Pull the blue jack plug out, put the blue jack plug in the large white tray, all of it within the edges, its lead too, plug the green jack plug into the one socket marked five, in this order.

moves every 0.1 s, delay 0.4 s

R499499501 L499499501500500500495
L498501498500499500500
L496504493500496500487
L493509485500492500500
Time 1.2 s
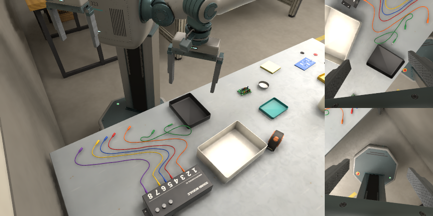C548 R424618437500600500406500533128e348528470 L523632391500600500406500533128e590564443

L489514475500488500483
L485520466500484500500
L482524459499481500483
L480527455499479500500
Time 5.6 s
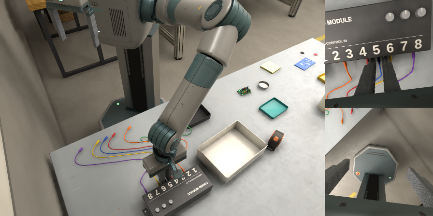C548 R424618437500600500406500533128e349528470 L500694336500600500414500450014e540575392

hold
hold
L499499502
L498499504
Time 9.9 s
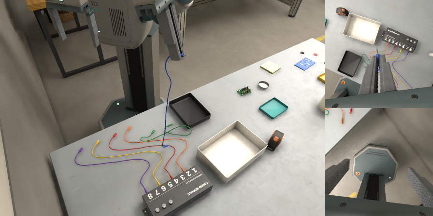C548 R424618437500600500406500533128e349528470 L510581363527595487455501411005e550530432

L550489509500477497500
L553492508500477497500
L555494507500478497500
L555496507500478497500
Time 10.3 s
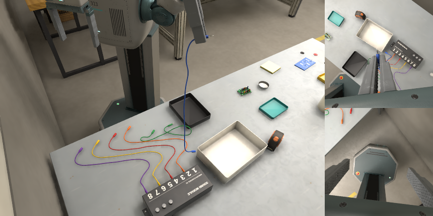C548 R424618437500600500406500533128e349528470 L523572366532594494479501402005e551528436

L556497507500478497500e505502503
L556497507500478497500e501499503
L556496507500478497500e497497501
L554496507500478496500e496498498
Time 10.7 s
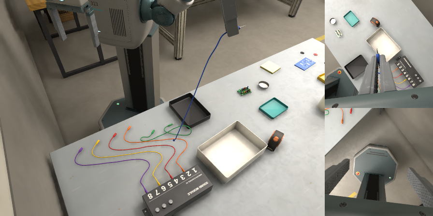C548 R424618437500600500406500533128e349528470 L541569368535594504506501400005e555529438

L551496507500479496500e494500494
L545497506500482497500e493501492
L537497505500485497500e493502491
L527497504500489498500e494501491
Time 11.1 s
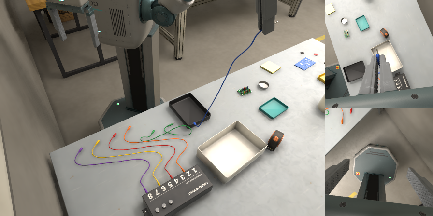C548 R424618437500600500406500533128e349528470 L560569369535593513532502405005e557529440

L518497504500493498500e496501492
L509498503
hold
hold
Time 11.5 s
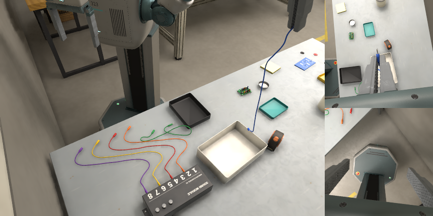C548 R424618437500600500406500533128e348528470 L575568371533592521551501414005e556530438

hold
hold
hold
hold
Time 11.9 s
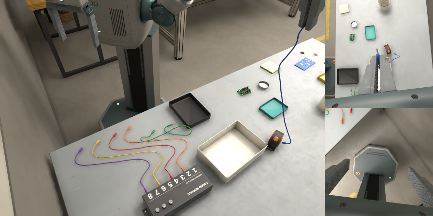C548 R424618437500600500406500533128e348528470 L582568371533591524558500419005e555530437

hold
L499499502
hold
hold
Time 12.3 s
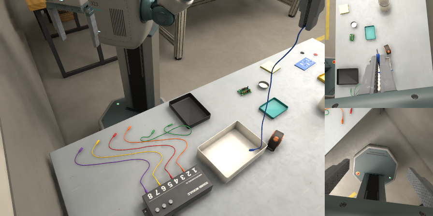C548 R424618437500600500406500533128e348528470 L582568371533591524558500418005e555530437

L499499502
hold
hold
hold
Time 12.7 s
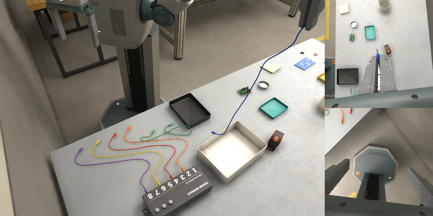C548 R424618437500600500406500533128e348528470 L582568371533591524558500418005e555530437

hold
hold
hold
hold
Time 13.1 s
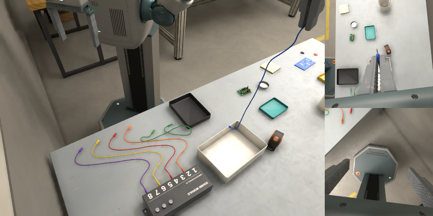C548 R424618437500600500406500533128e348528470 L581568371533591524558500418005e555530437

hold
hold
hold
hold
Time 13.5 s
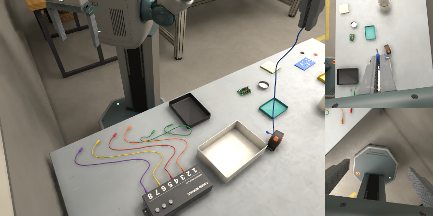C548 R424618437500600500406500533128e348528470 L581568371533591524558500418005e555530437

hold
hold
hold
hold
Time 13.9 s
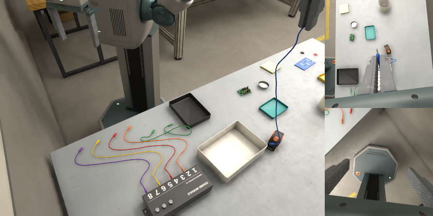C548 R424618437500600500406500533128e348528470 L581568371533591524558500418005e555530437

hold
hold
hold
hold
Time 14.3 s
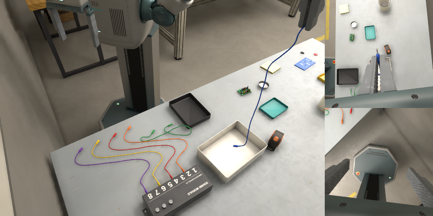C548 R424618437500600500406500533128e348528470 L581568371533591524558500418005e555530437

hold
hold
hold
hold
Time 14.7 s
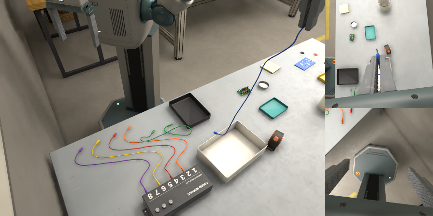C548 R424618437500600500406500533128e348528470 L581568371533591524558500418005e555530437

hold
hold
hold
hold
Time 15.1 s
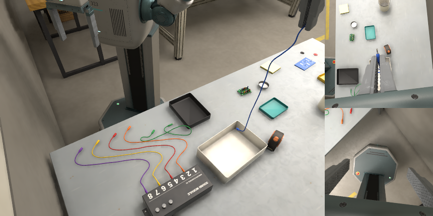C548 R424618437500600500406500533128e348528470 L581568371533591524558500418005e555530437

hold
hold
hold
hold
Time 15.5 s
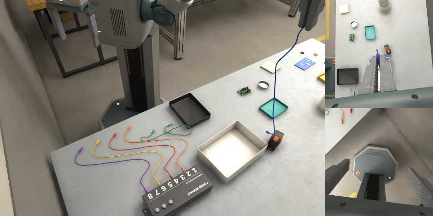C548 R424618437500600500406500533128e348528470 L581568371533591524558500418005e555530437

hold
hold
hold
hold
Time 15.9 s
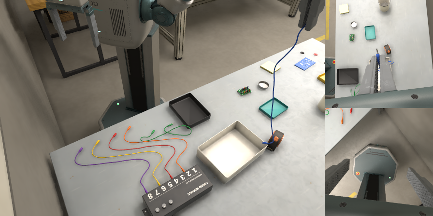C548 R424618437500600500406500533128e348528470 L581568371533591524558500418005e555530437

hold
hold
hold
hold
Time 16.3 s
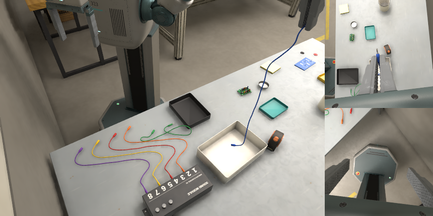C548 R424618437500600500406500533128e348528470 L581568371533591524558500418005e555530437

hold
hold
hold
hold
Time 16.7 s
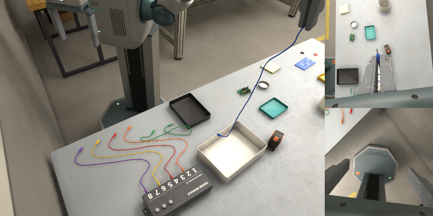C548 R424618437500600500406500533128e348528470 L581568371533591524558500418005e555530437

hold
hold
hold
hold
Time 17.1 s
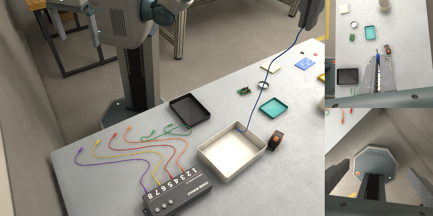C548 R424618437500600500406500533128e348528470 L581568371533591524558500418005e555530437

hold
hold
hold
hold
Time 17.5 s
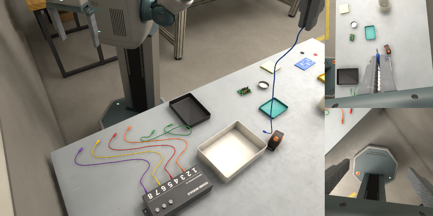C548 R424618437500600500406500533128e348528470 L581568371533591524558500418005e555530437

hold
hold
hold
hold
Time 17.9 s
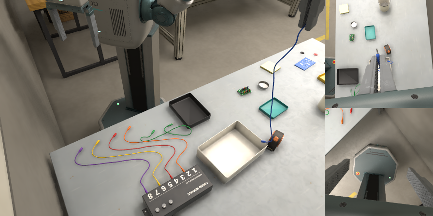C548 R424618437500600500406500533128e348528470 L581568371533591524558500418005e555530437

hold
hold
hold
hold
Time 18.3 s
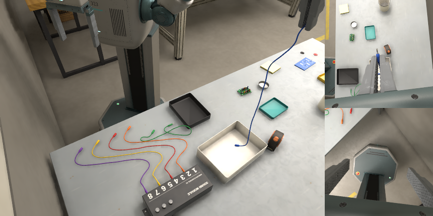C548 R424618437500600500406500533128e348528470 L581568371533591524558500418005e555530437

hold
hold
hold
hold
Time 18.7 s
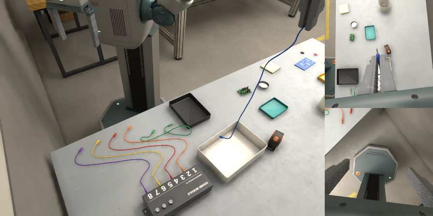C548 R424618437500600500406500533128e348528470 L581568371533591524558500418005e555530437

hold
hold
hold
hold
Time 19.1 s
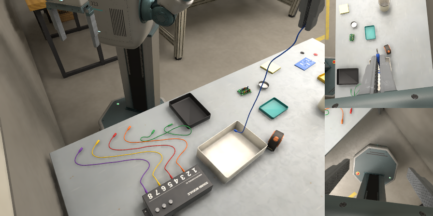C548 R424618437500600500406500533128e348528470 L581568371533591524558500418005e555530437

hold
hold
hold
hold
